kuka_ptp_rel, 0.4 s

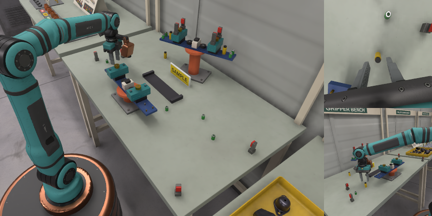R joints -40 -1 106 0 76 91, 501 371 69, 0 0 -100, 78 63 0, 40. Base. Camera 221 -806 787, 32 67 -67, 90 -44 0

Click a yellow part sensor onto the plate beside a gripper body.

PTP_REL {A1 0.03, A2 0.42, A3 1.68, A4 0.00, A5 -2.08, A6 -0.03}
